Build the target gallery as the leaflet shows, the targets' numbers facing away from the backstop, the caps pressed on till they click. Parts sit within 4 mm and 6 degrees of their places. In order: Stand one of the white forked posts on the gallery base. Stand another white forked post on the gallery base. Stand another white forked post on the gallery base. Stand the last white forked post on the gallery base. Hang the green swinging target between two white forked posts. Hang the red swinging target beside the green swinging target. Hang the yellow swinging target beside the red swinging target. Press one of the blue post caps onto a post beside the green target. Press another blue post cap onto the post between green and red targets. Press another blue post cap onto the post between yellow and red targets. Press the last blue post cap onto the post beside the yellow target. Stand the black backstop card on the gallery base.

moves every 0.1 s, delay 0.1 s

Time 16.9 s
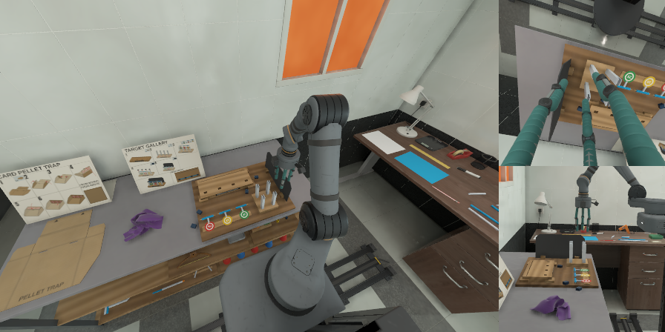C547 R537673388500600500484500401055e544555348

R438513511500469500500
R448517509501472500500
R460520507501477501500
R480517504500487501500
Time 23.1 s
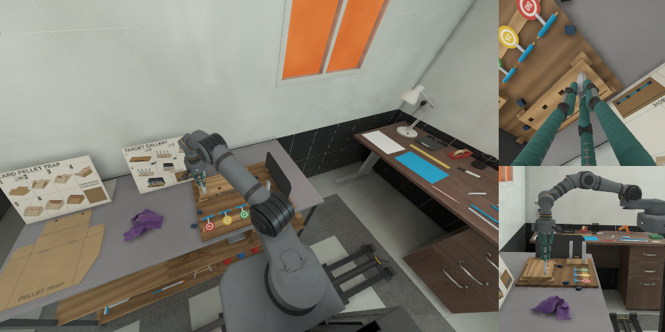C547 R429695401500600500406500466017e465596362

R500500500500500500516
hold
hold
hold
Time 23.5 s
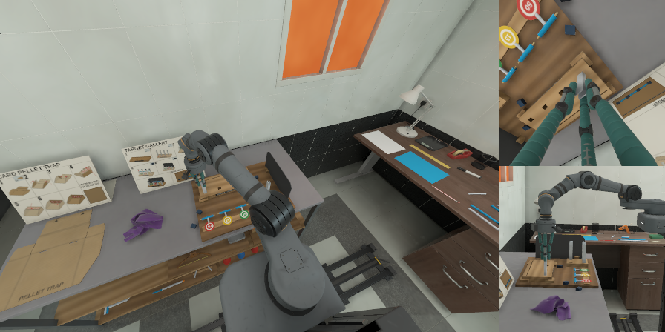C547 R429695401500600500406500466030e465596362

hold
hold
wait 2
R500485500
R502469499500499500500
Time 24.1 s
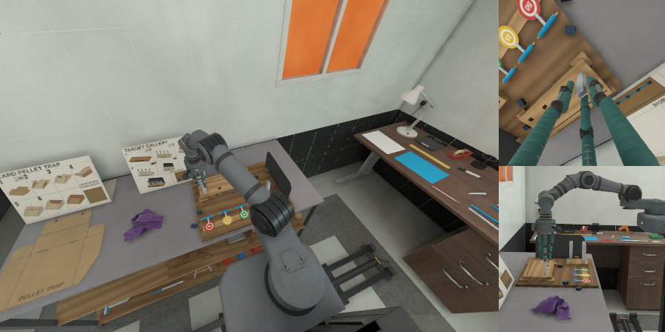C547 R429695401500600500406500466033e465596362

R510456497500491500500
R521453494500481500500
R537461490500476500500
R550475486499474499500
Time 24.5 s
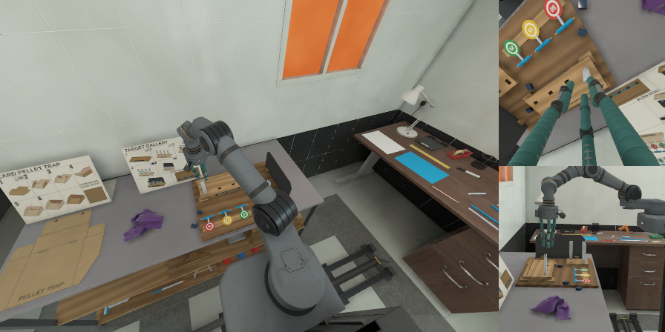C547 R436676399499600501414500449033e471582359

R557485484499472499500
R558492483499472499500
R559497482499472499500
R559500482499472499500
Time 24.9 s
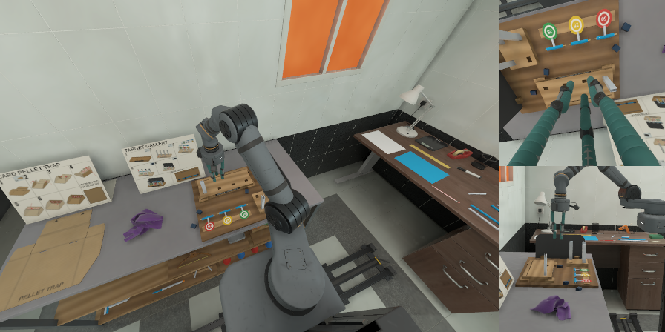C547 R463670391500600501447501415033e494563352

R559503483499472499500e543486492
R560505483499472499500
R560507483499473499500
R557509483499473499500
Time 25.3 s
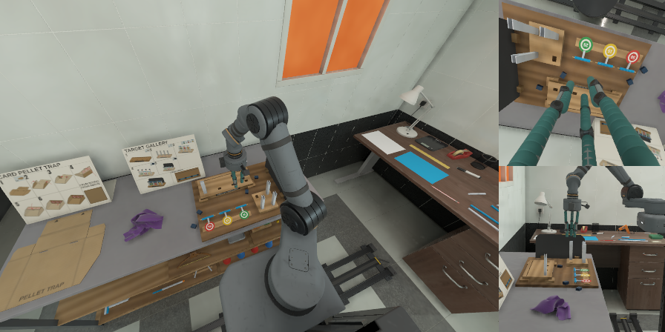C547 R485672384500600501481501402033e508558349

R556512483499473499500
R555514484499474499500
R547517486499476500500
R535519489499481500500
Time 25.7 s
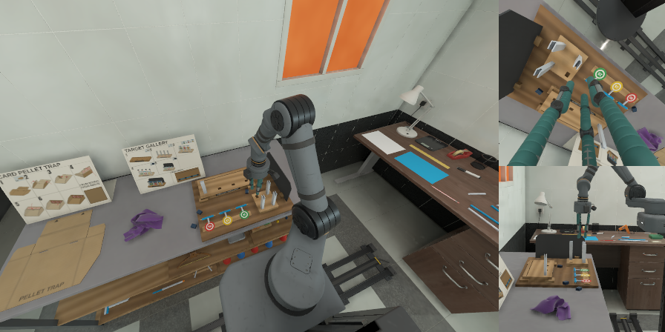C547 R509678377500600501521501402033e523555346

R519516494500489499500
R506511498500496499500
R500506500
hold
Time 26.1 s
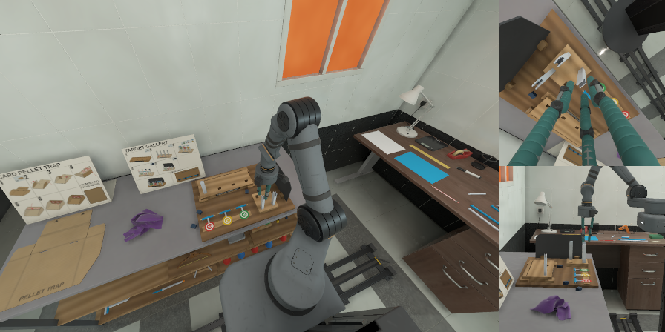C547 R517684374500600500535500406033e528558349

hold
hold
R499516501
R499531501500501500500
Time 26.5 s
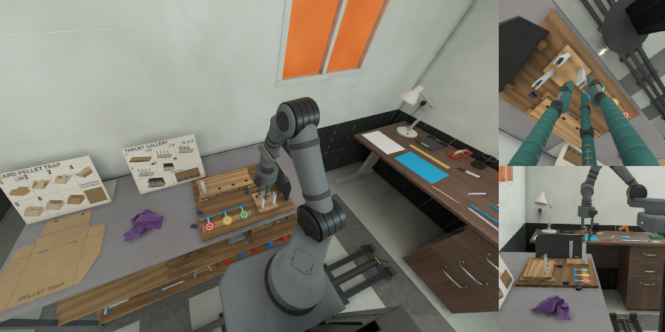C547 R516685375500600501535501406033e528558349

R499529501
R500517500
R500507499
hold
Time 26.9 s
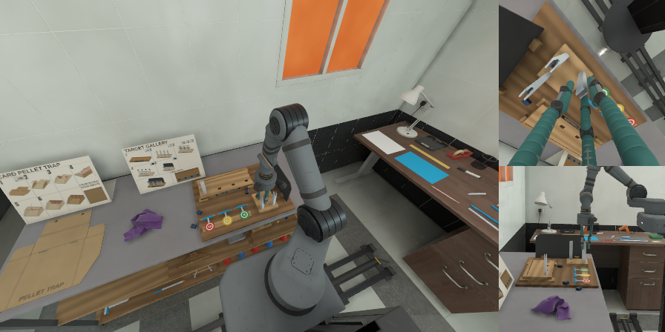C547 R516696375500600500534500406033e524566356

hold
R500500500500500500467
hold
hold
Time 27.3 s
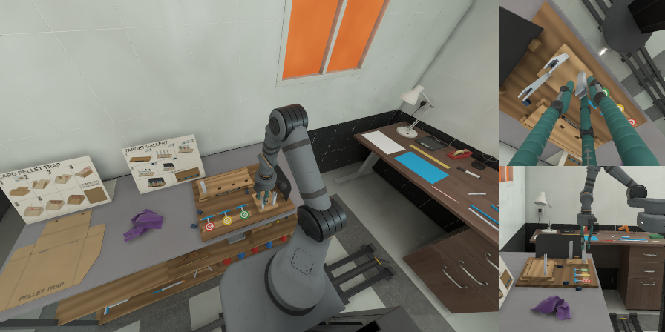C547 R516696375500600500534500406031e524566356

hold
hold
hold
hold
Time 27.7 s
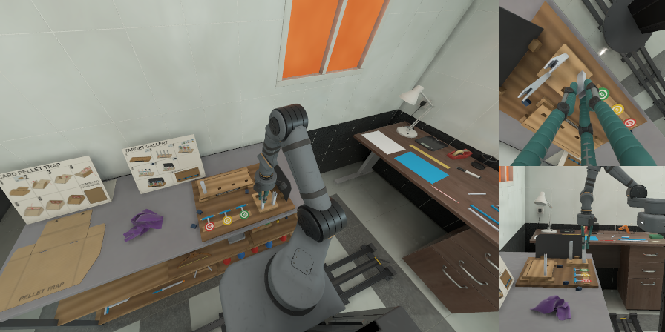C547 R516696375500600500534500406018e524566356

hold
hold
hold
R499483501500502500500
R494466504500507500500
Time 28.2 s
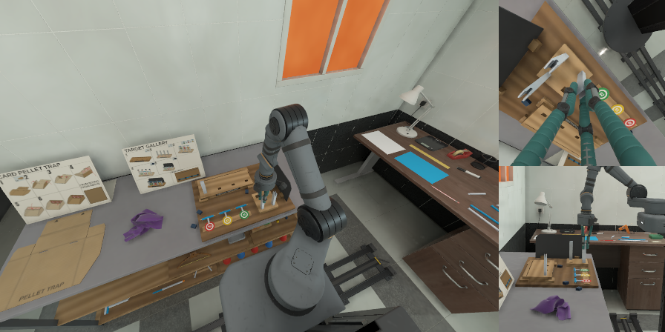C547 R516695375500600500533500406017e524566356

R477465511500518500500
R460475519500529500500
R449485526499534499500
R445491528499535500500
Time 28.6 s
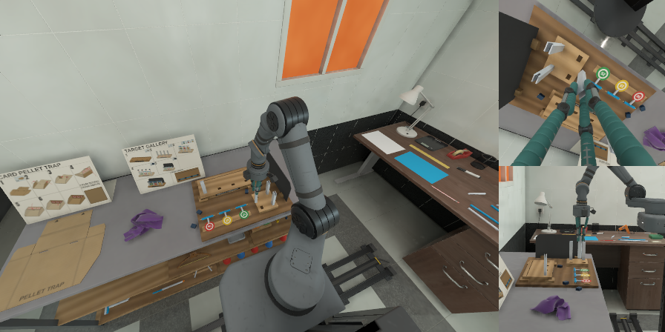C547 R504682381500600500502500400017e521559351

R445495527500535500500
R446497526501534500500
R446499527502534500500
R445502528502535501500
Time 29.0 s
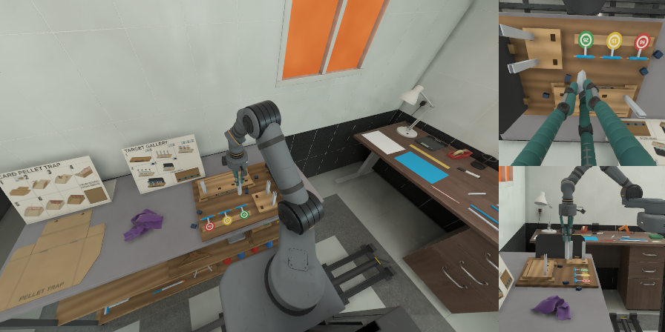C547 R480679393501600499451499413017e505564357

R446505527501534501500
R448507526501533501500
R454511523502531500500
R463516519502526500500
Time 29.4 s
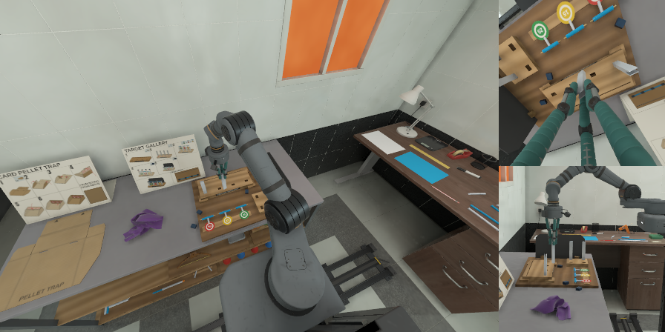C547 R458682404501600499415500448017e488576363

R479514511502516501500
R494510505
hold
hold
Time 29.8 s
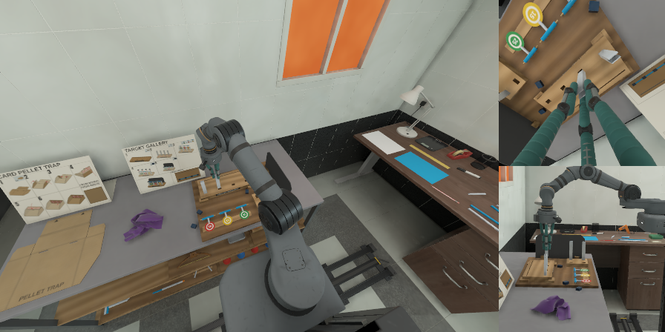C547 R450687408500600500406500466017e480585366

hold
hold
hold
R501503500499500500500
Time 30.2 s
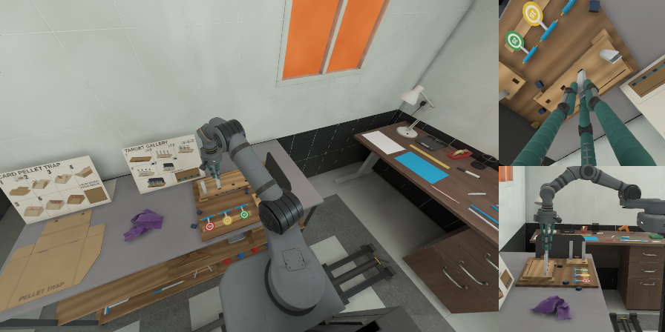C547 R450687408500600501406500466017e480585366

R502506501
R501508501
R500509500
R500512500
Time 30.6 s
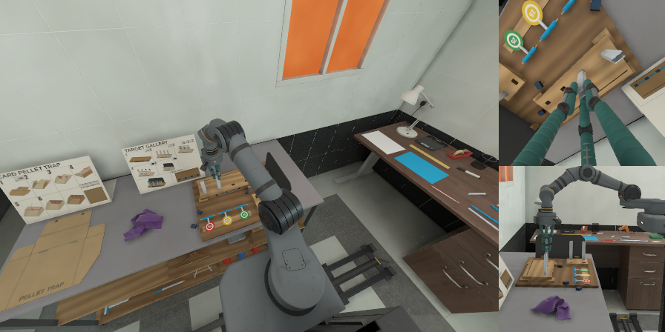C547 R451690408500600500406500466017e480586367

R500515500
R500512500
R500508500
hold
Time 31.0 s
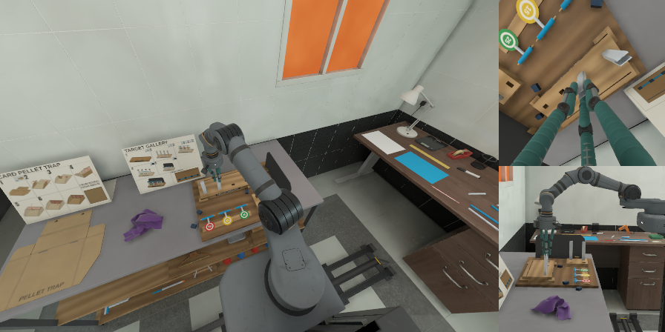C547 R451695408500600499406500466017e479590368

hold
R500501500500500500516
hold
hold
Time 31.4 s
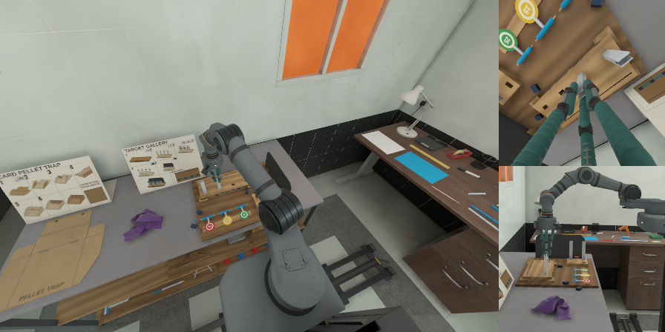C547 R451696408500600500406500466020e479590368

hold
R500499500
hold
hold
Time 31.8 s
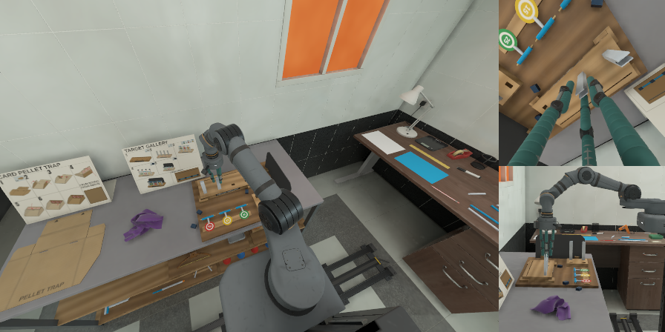C547 R451696408500600500406500466034e479590368

hold
R500485500
R501468500500498500500
R509456499500489500500
R520452497500479500500
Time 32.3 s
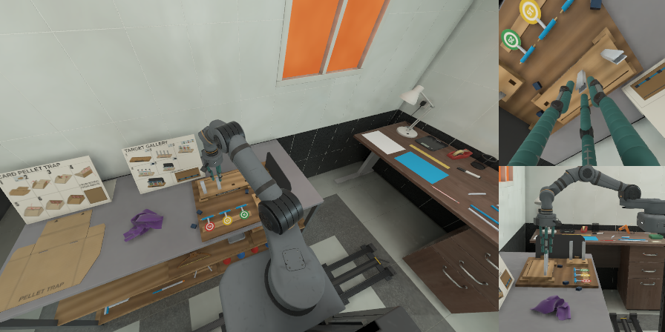C547 R451689408500600500407500464033e481586366

R536461496499473500500
R550474495499469499500e540473492
R558486494499468499500
R560493493499468500500
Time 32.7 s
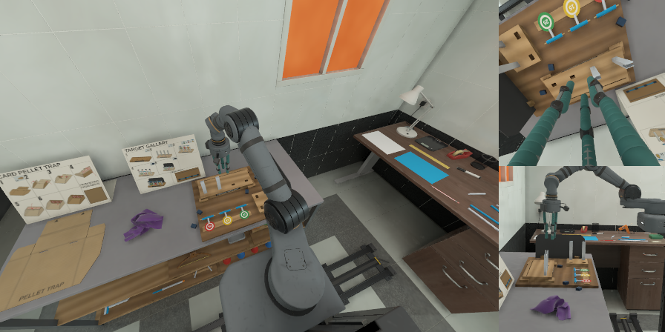C547 R465672407500600500426500432033e493571362

R560499493499468500500
R559504493499468499500
R560507493500468499500
R559509493500469500500
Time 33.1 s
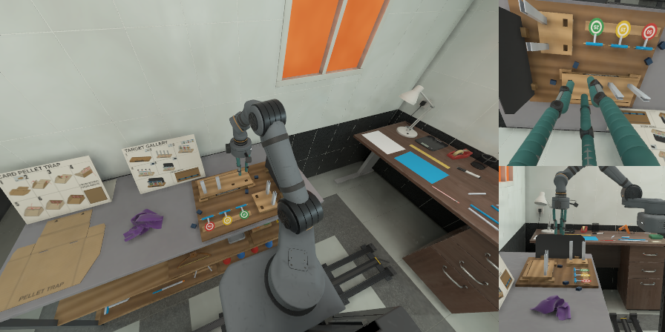C547 R494672403500600500473500404033e516563359

R559512494499469500500
R555515494499469499500
R547518495500472499500
R535520496500477499500
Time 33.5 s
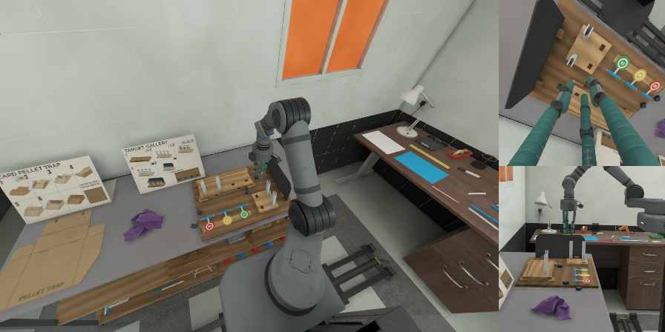C547 R516676401500600500514500401033e528563359

R519517498500487500500
R505512499
R500506499
hold
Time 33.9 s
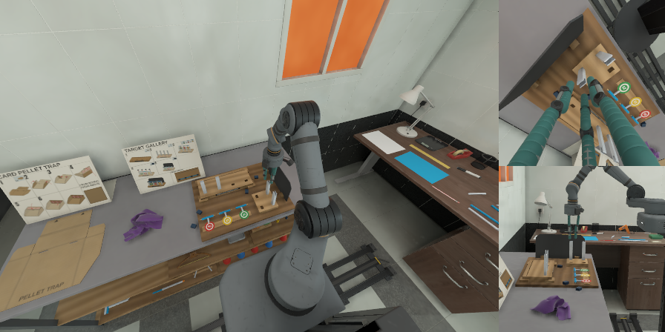C547 R526684399499600500535500406033e534566361

hold
hold
R499516501500500499500
R499531502
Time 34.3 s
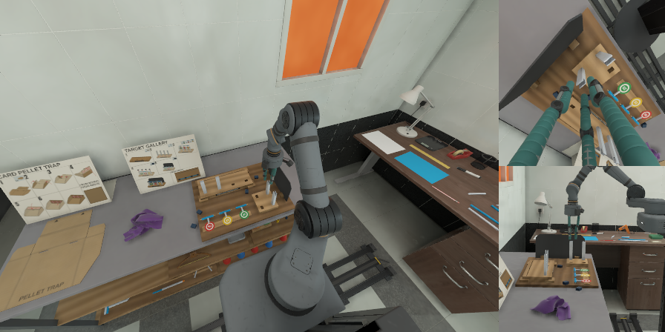C547 R526684399499600500535500406033e534566361

R500529502
R501517501
R501507499
R500502499
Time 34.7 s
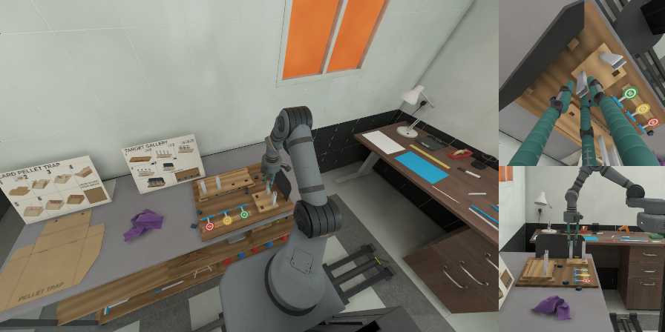C547 R526695400500600499535499406033e532573366

hold
R500500500500500500467
hold
hold
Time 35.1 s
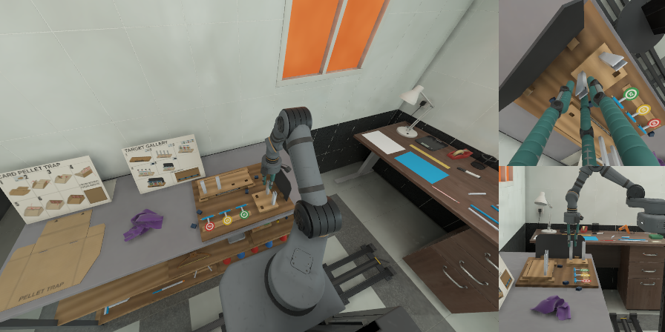C547 R526695400500600500535500406032e532573367

hold
hold
hold
hold
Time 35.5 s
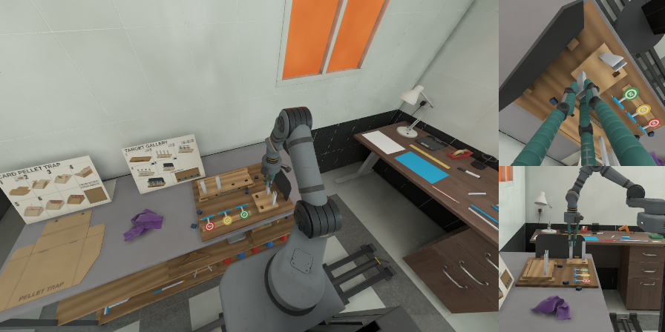C547 R526695400500600500535500406018e532573367

hold
R498484501500502500500
R494469502500507500500
R481470506500518500500
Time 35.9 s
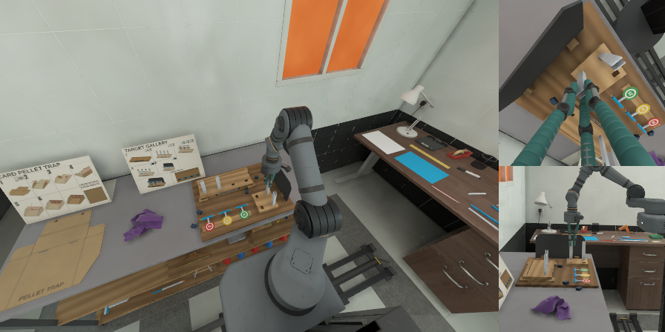C547 R525693400500600500534500406018e532571365

R466480509500529500500
R457488513500534499500
R455492514500534500500
R456495513500535500500
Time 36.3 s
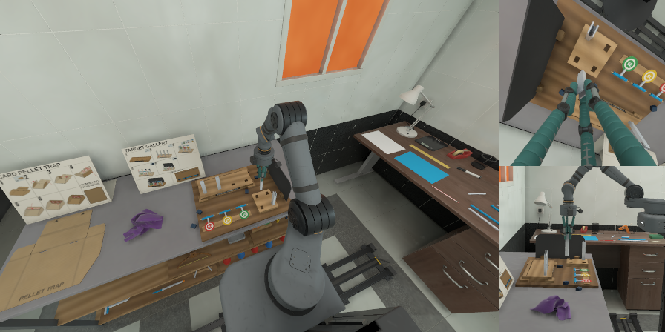C547 R513683404501600500496500400017e524567364

R458496512500535500500
R456498512501535501500
R456500513501534501500
R456501513501534500500
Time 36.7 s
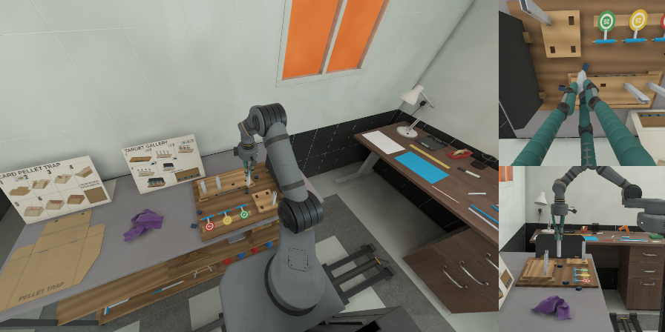C547 R491681410501600500441500419017e507572367

R457503513500534500500
R462509511501531500500
R470514509501527500500
R483513506501516501500
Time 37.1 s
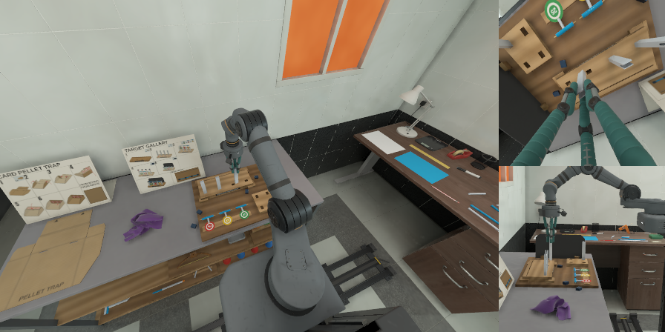C547 R476683414501600499412500452017e497579370

R495508502
R501503500
hold
R500500500500500500500
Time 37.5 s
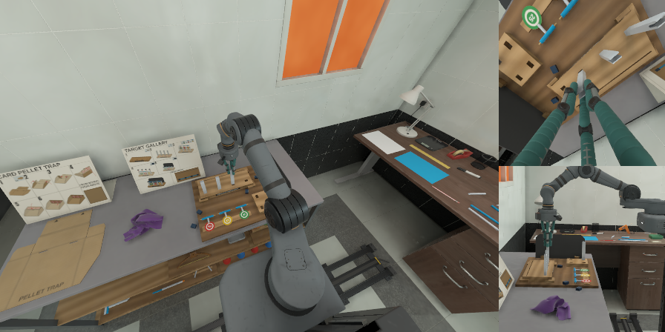C547 R471687416500600500406500465017e494583371

hold
R500501500
R501503500e502504501
R501505500e503505501
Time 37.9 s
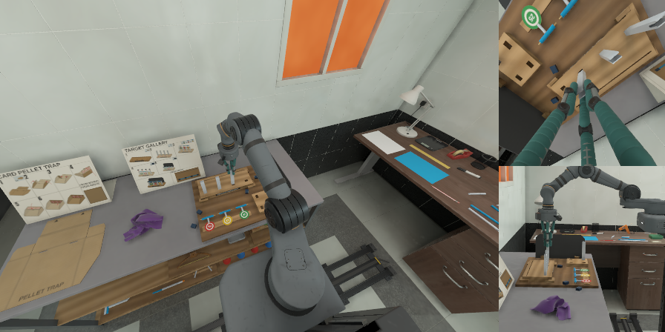C547 R471687416500600500406500465017e494583371

R501507500
R501509501
R500512500
R500515500
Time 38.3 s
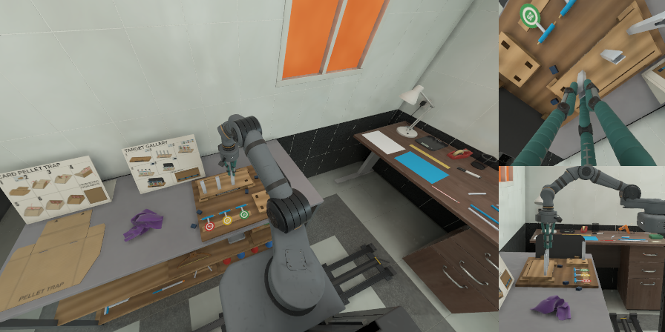C547 R472690416500600499406500465017e494585372

R500513500
R500508500
hold
hold
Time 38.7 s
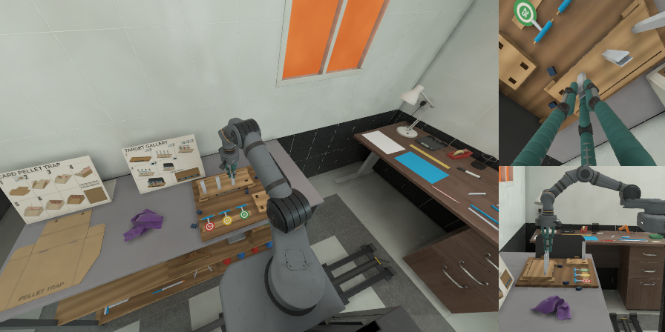C547 R472695416500600500406500465017e494588373

R500501500500500499516
hold
hold
hold
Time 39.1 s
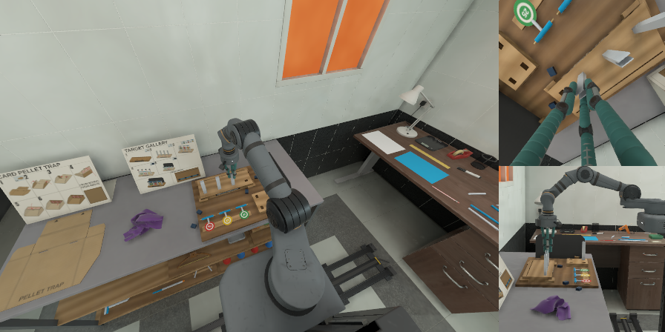C547 R472696416501600499406501465028e493589373

hold
hold
hold
hold
R500484500
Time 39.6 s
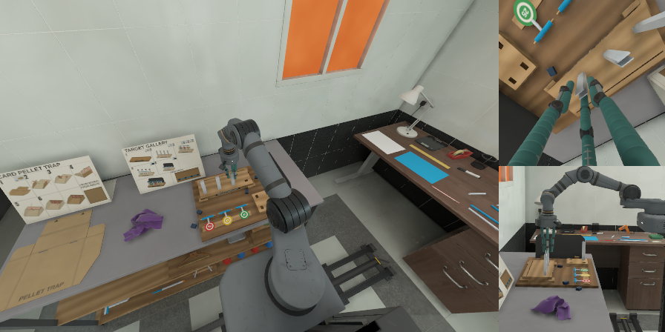C547 R472696416501600500406501465034e493589373

R501468499500499500500
R506457496500489500500
R515454491500479500500
R528461484500473500500
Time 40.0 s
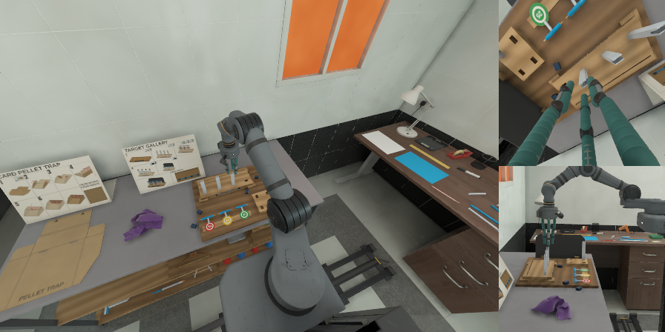C547 R474681415501600500411501455034e496581370

R540473478499470500500
R547485474499468500500
R548493472499468500500
R549499472499468499500
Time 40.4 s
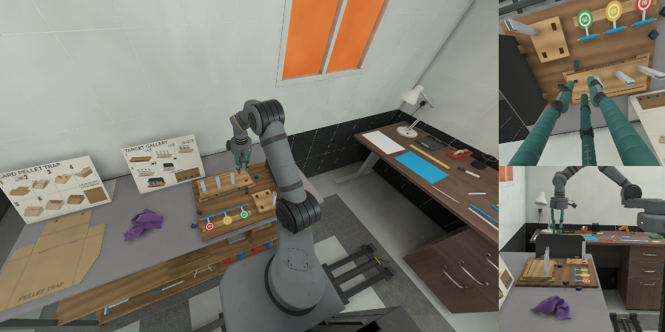C547 R491671405500600501440501420034e509565361

R548502472498469499500
R549506472498469499500
R548509472499469499500
R548512473499469500500
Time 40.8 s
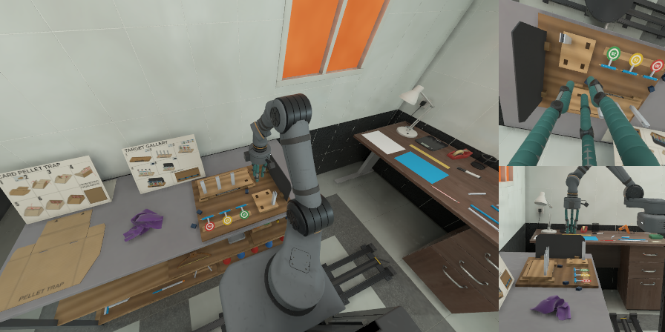C547 R512672393500600501484501401034e524558353

R545515474499469500500
R539518478499472499500
R529520483499477499500
R516517491500487500500
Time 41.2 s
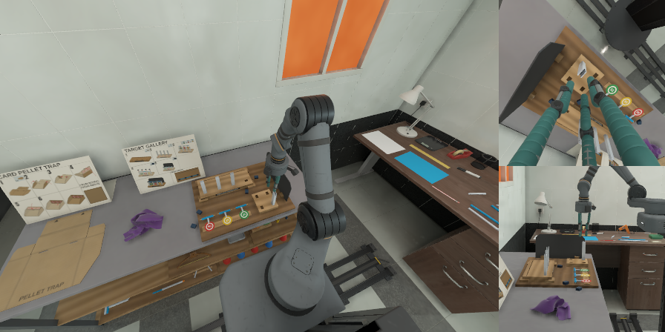C547 R530679382500600501527500404033e536556350

R505512497500496500500
R500506499
hold
hold
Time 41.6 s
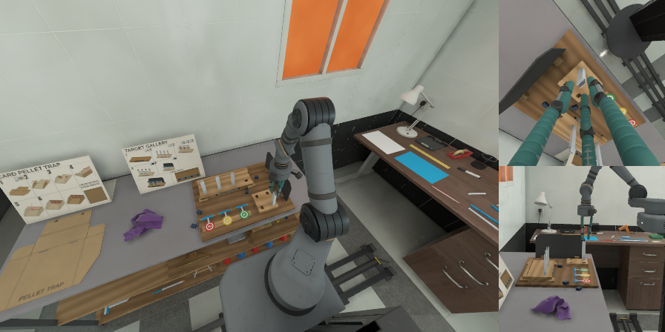C547 R533684380500600500535500406034e539559352

hold
R500517501
R500532501
R500529501
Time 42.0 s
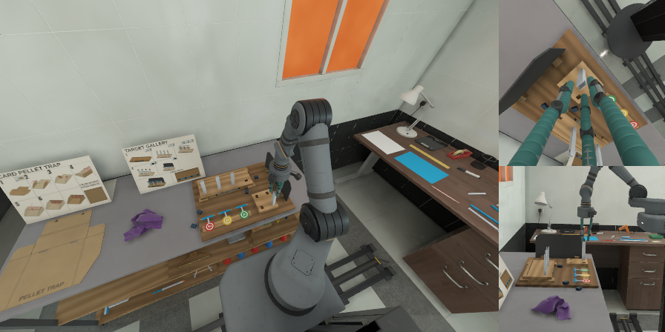C547 R533691381500600500535500406034e538563357

R501517500
R501507499
R500502499500500500500
hold
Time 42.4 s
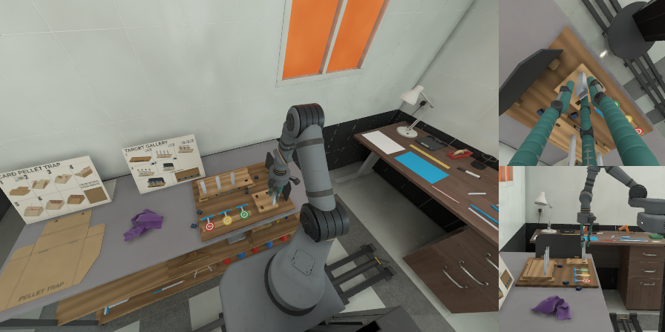C547 R533695381500600500535500406034e537567360

R500500501500500500467
hold
hold
hold
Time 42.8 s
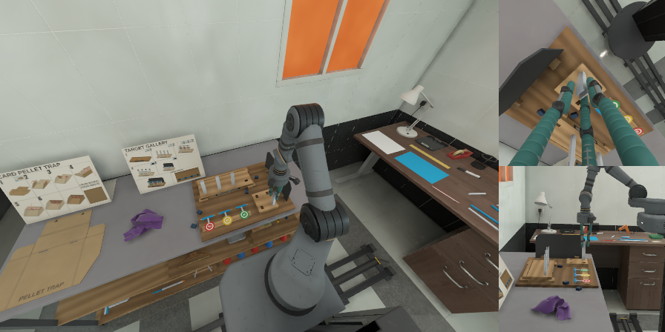C547 R533696381500600500535500406027e537567360

hold
hold
hold
hold
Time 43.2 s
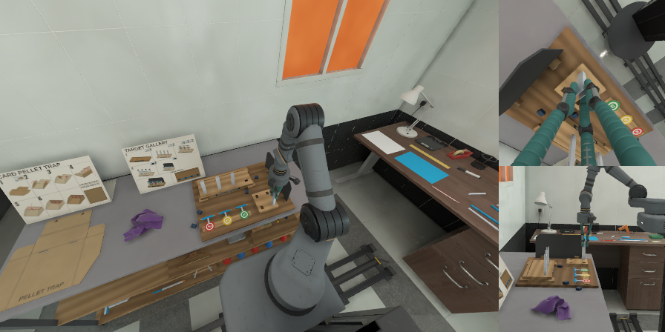C547 R533695381500600500535500406018e537567359

hold
hold
R499483501500502500500
R495468504500507500500
R485471515500518500500
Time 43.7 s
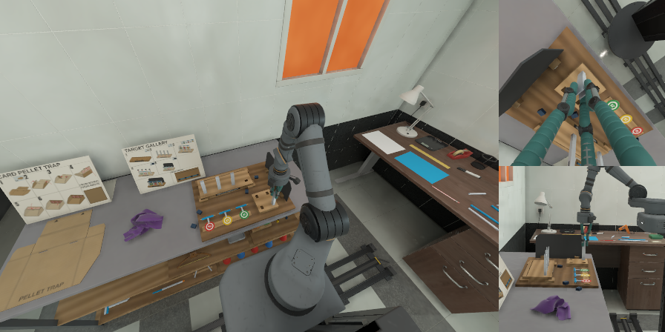C547 R532691381500600500532500405017e537562355

R475481526499529500500
R468489533499534500500e480506510
R466493535500534499500e478510512
R467494534501534500500
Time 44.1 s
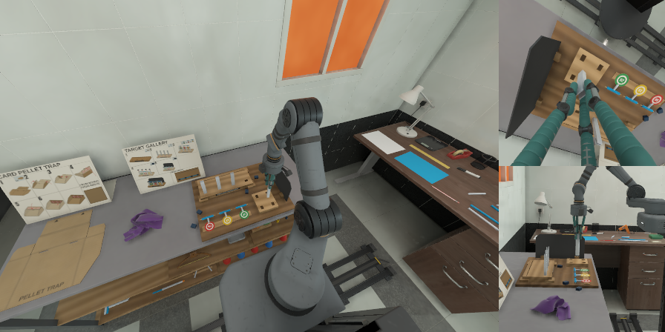C547 R523683391500600499496499400017e532562357

R468496534501535500500
R467498535501535500500
R467500535501534500500
R467502534502534500500
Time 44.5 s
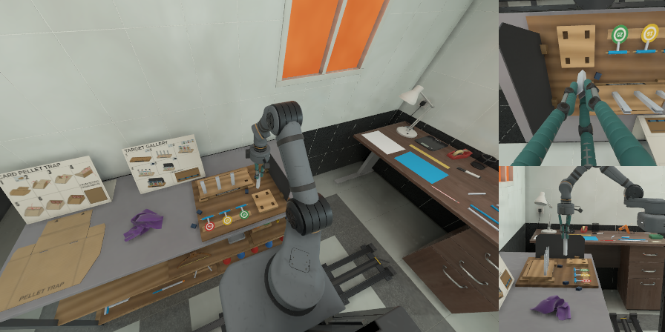C547 R509681406501600499446499416017e521568365

R469504533502534500500
R472509529501531500500
R477513525501527500500
R487513515502516500500
